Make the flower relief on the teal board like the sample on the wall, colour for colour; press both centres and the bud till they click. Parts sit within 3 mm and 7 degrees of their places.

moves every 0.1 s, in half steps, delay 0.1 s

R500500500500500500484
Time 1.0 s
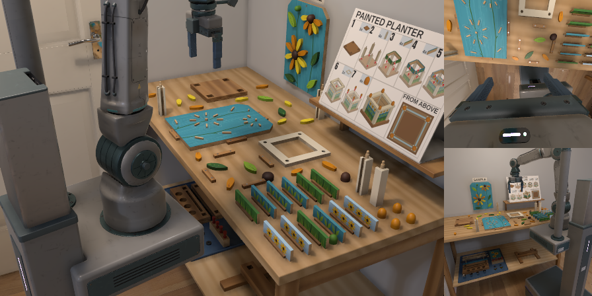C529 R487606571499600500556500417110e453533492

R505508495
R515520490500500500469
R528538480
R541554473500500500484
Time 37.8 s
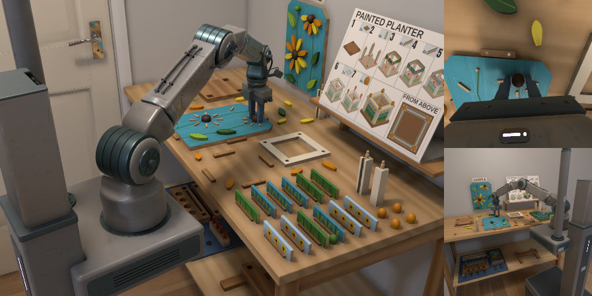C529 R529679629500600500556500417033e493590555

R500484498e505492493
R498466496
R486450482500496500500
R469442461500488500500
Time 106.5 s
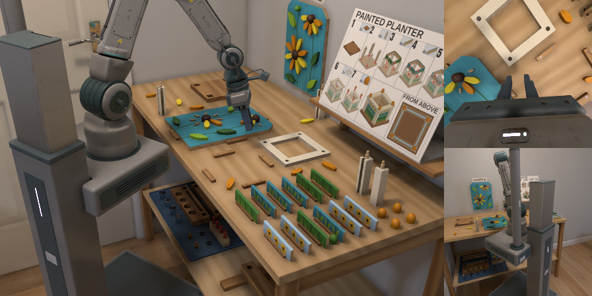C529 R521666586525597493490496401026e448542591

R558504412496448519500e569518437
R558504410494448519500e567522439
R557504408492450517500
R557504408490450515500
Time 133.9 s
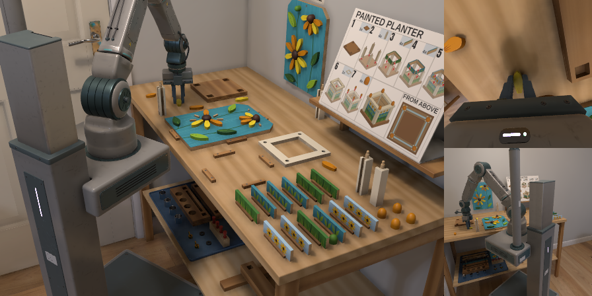C529 R458683678500600500599500510019e439557624

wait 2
R500484500
R502466498500502500500
R511442489500508500500
R521432477500518500500
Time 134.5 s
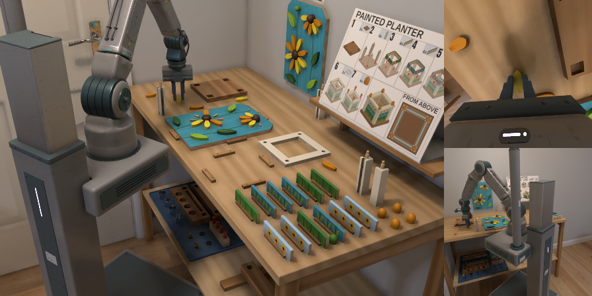C529 R458678678500600500600500509019e439555623

R534440462500538500500
R544458448498554500500
R549476442498562500500
R549488442500562500500
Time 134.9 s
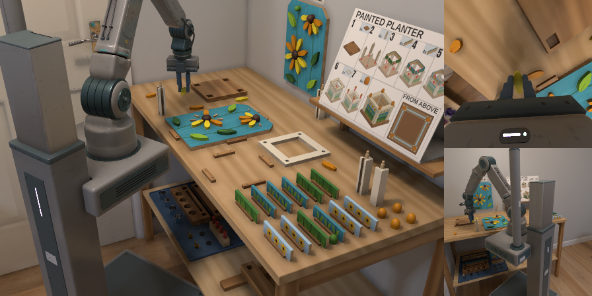C529 R466667670500600500598500481019e437549614

R549496442500564500500
R550500444500564500500
R550502444500562500500
R549502442500562500500
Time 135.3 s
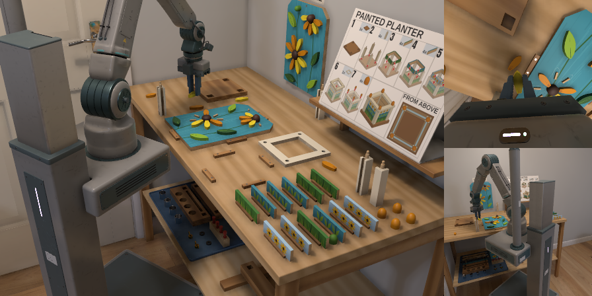C529 R476666658500600500580500439019e438546609

R549502442500562500500
R549504442498564500500
R550504444498564500500
R550506444500562500500e508502501
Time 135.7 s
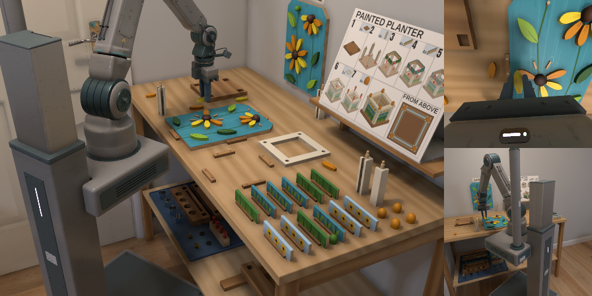C529 R486667647500600500545500411019e440545606

R551512439500556498500
R549518440500550498500
R540526451500534500500
R528530466500518500500
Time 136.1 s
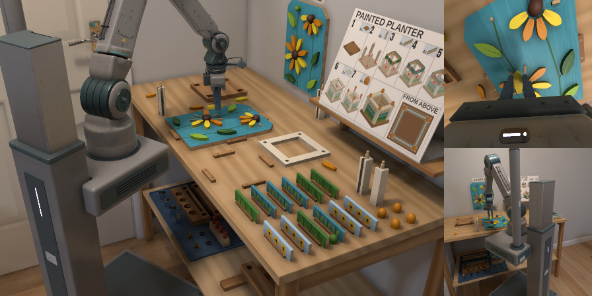C529 R496670635500600500508500400019e443546606

R514526484
R503516496
R500506500500500500500
hold
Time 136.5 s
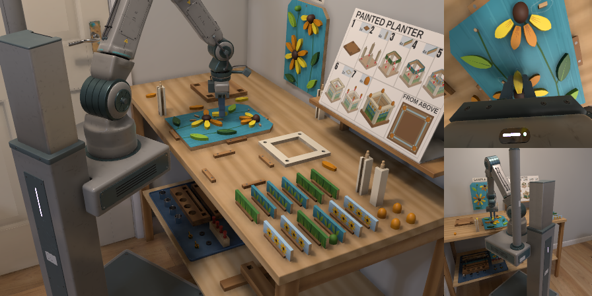C529 R498674632500600500504500400019e447548608

R500500500
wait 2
R500506500
R500514500500502500500
R502516500
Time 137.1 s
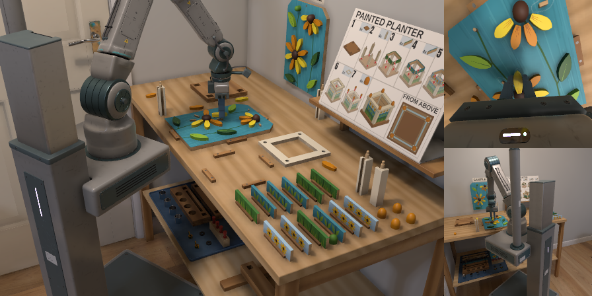C529 R498675632500600500503500400019e447548608

R502514500
R500514500
R500514500
R500510500
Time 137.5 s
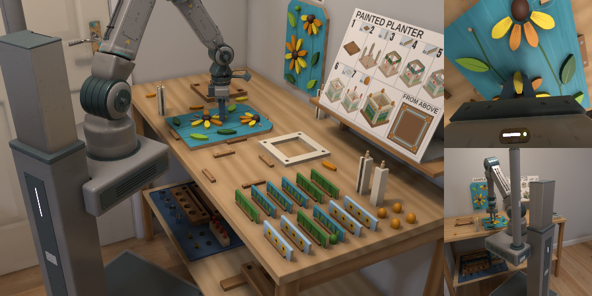C529 R499678632500600500503500400019e449550610

hold
hold
R500502500500500500510
R500502500500500500507
hold
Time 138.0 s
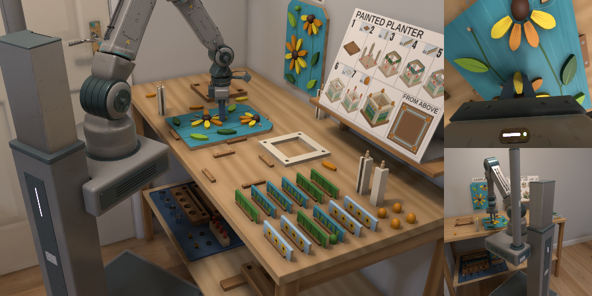C529 R499679632500600500503500400027e449550610

hold
R500490500
R500476500
R505456487
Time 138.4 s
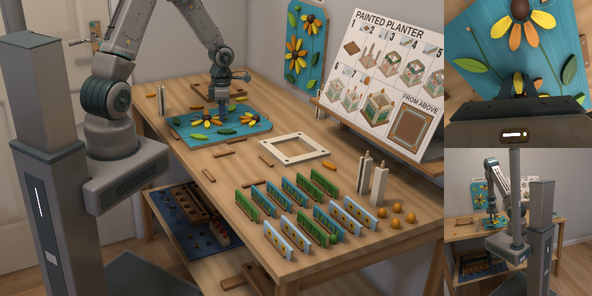C529 R499679632500600500503500400026e449550610

R512442466
R523444439500498500500
R534460415500496500500
R540480400500496500503
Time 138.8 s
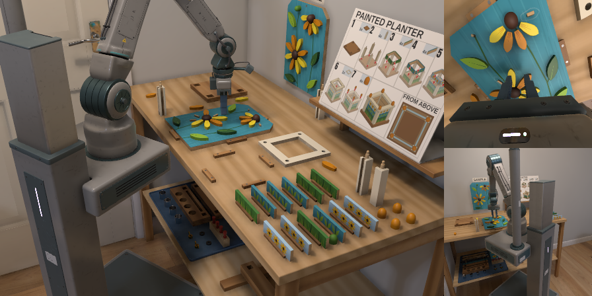C529 R501668625500600500503500400026e446545602

R542492394500494500500
R541498392500492500500
R541500392498492500500
R541502392498492500500
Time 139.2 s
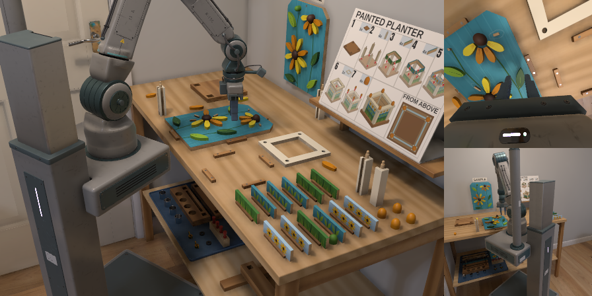C529 R509666605500600501507501400029e450543593

R541502392498490500500
R541502392500490500500
R541502392500490500503
R541502392500490500500
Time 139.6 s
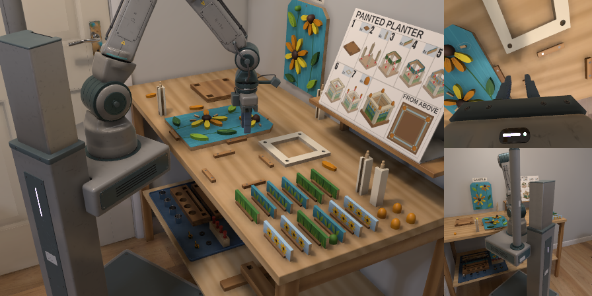C529 R518666583500600500514500401029e457543585

R541502392498490500500
R541502392498490500500
R540502394500492500500
R541500392500492498500
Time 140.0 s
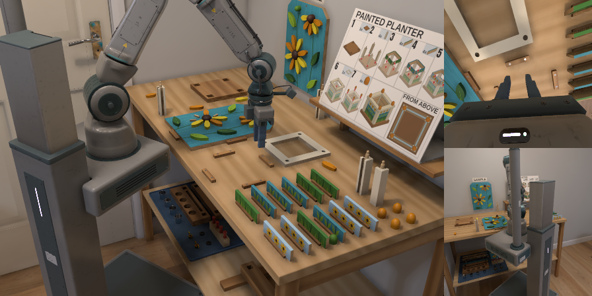C529 R526667561499600500521500402032e466546577

R541500392500490498500
R542502394498490500500
R540502394498490500500
R540502394500490500500
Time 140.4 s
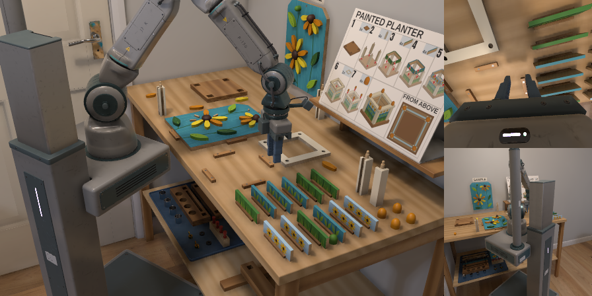C529 R535667539500600500528501404032e474551567

R539500392500492498500
R541502392500492498500
R542502394498490500500e540544449
R540502394500490500500e540550445
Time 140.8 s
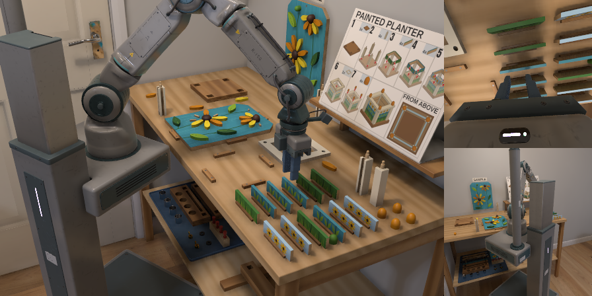C529 R543667517500600500534500406032e482558556

R540502394500490500500
R539500390500492498500
R541502392498494498500
R540506396498496500500
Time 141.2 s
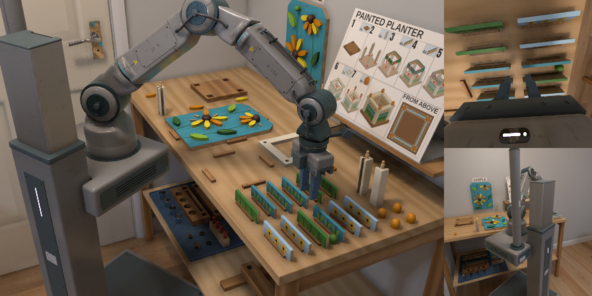C529 R551667495500600501540501409032e490569544

R539510403500496500500
R532516416
R523524437
R514524464
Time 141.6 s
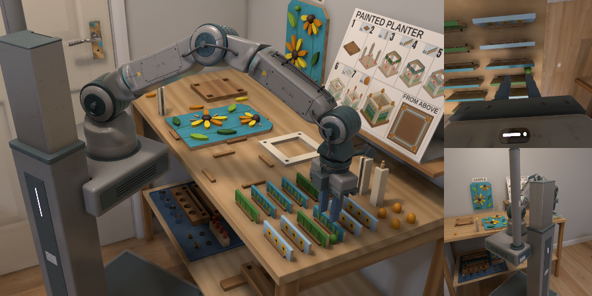C529 R559669476499600501543501410032e495584529

R506520485
R502510498
hold
hold
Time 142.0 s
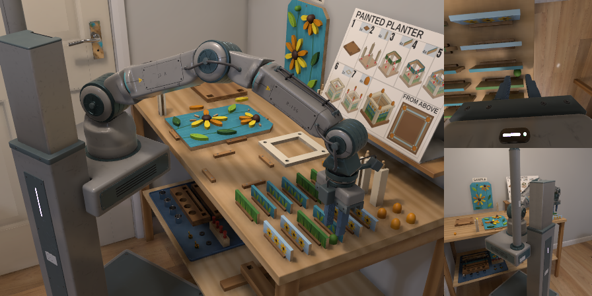C529 R561673471500600501543501410032e497590525

hold
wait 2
R500512500
R500524502
R500534502
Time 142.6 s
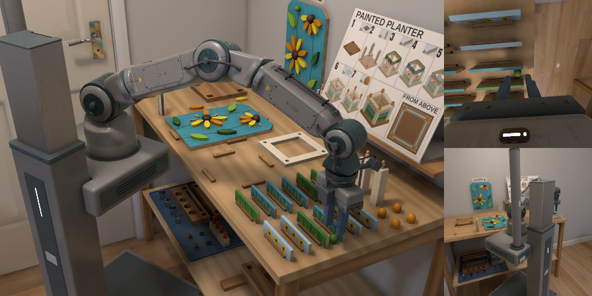C529 R561674471500600500543500410032e497590525

R500536502
R500530500
R500520500
R500510498
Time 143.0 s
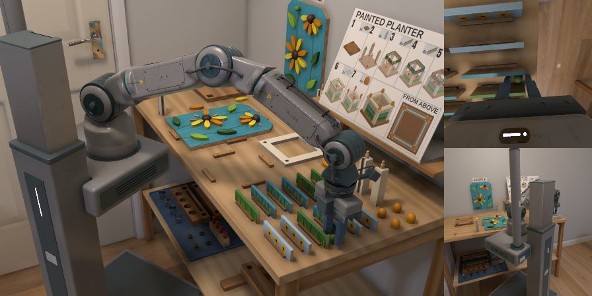C529 R561681471500600500543501410032e498593525

hold
hold
R500498500500500500468
hold
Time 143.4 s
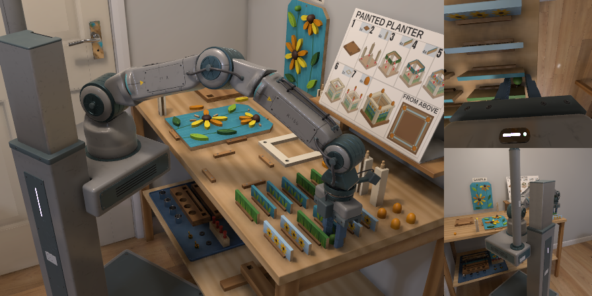C529 R561682471500600500543500410032e498594525

R500500500
hold
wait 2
R498482500
R498462502
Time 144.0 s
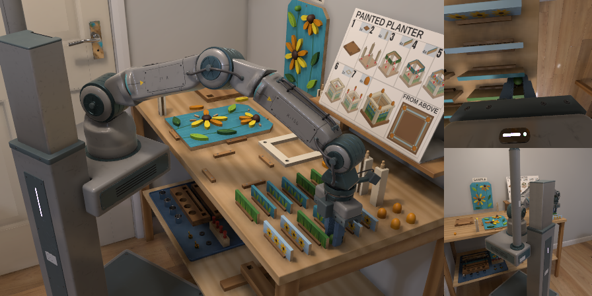C529 R561682471500600500543500410019e498594525

R499434508
R496418519
R490420550
R484436581
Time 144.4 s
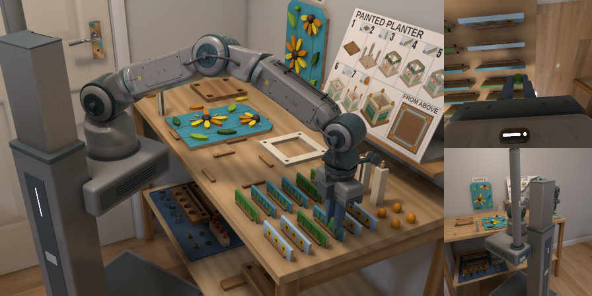C529 R560669473500600500543500410019e496587527

R479462605500502500500
R476480614
R476494618500504502500
R476498618500504502500e479450577
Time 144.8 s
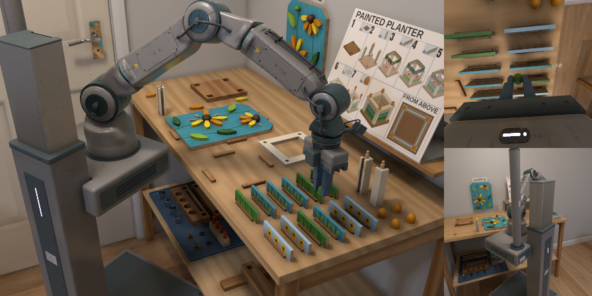C529 R556661495501600500542500409019e491571541

R476502616500504502500
R476500616500504500500
R476500616500504500500
R476500616502504500500
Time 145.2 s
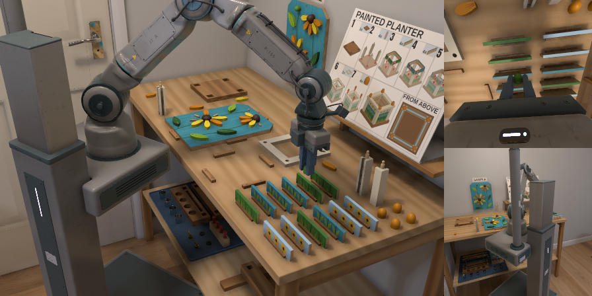C529 R551662518500600500539500408019e485561556

R476502616502504500500
R476500618500504500500
R476500620500504502500
R476500618500504502500
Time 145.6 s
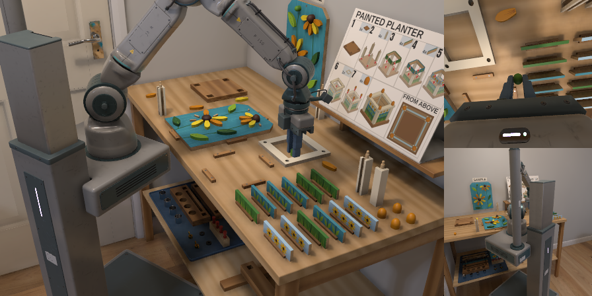C529 R546662542500600500536500407019e479554568

R476502616500504500500
R476502616500504500500
R474502618502504500500
R476502618502504500500
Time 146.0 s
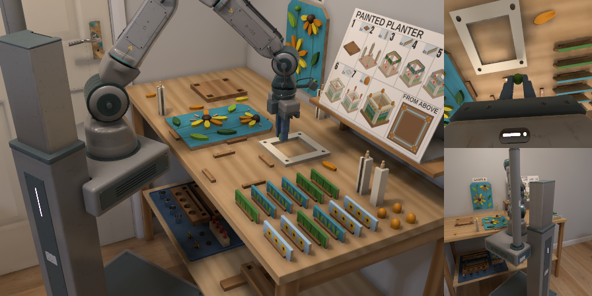C529 R541662566500600500533500406019e472551578

R476500618502506500500
R476500618
R476500616500504502500
R476502616500504500500
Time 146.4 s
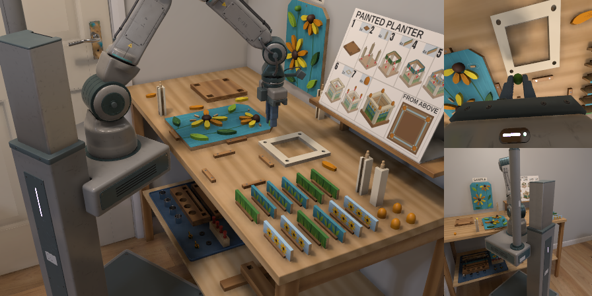C529 R536662590500600500530500405019e467549588

R476502618500504500500
R474502618500504500500
R474500618500504500500
R476500618502504500500e480514555
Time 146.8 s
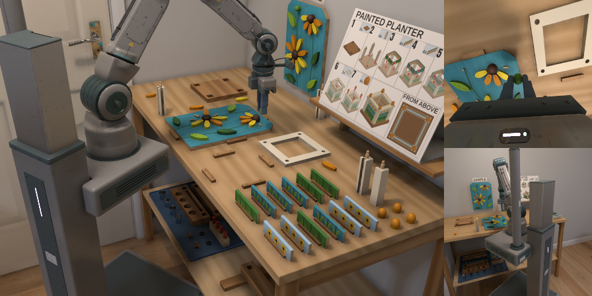C529 R531663614500600500527500404019e463550597

R476504616502504500500
R476510616
R477520608500502500500
R479532595
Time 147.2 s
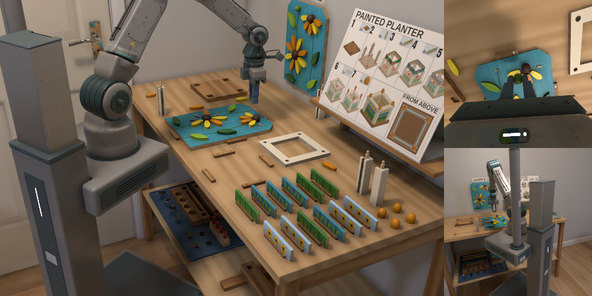C529 R526664638500600500525500403019e459554609

R486544568
R493546539
R498534514
R498520504
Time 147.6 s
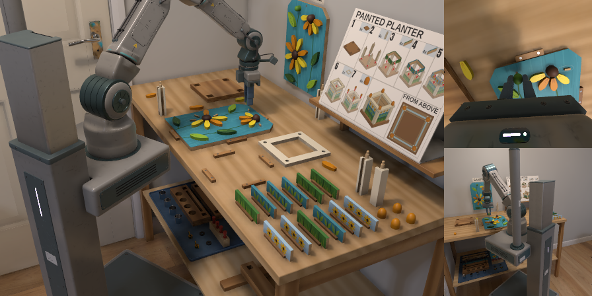C529 R523672650500600500524500403019e460561617

R500508498
R500502498
hold
hold
